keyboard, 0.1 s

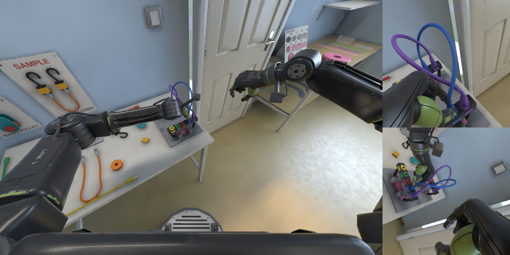R 197 326 441, 4 94 34, -87 -13 47, 16, tips 15 25 124, 15 69 125, 6 44 74, -10 40 66, -22 39 59. L -22 475 475, 37 91 17, 34 4 -94, 0, tips 17 -37 125, 17 -59 126, 7 -45 62, -10 -43 56, -22 -42 51. Base. Head 0 50. Camera 1387, 0 77 64, 100 0 0

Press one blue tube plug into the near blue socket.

R> x1
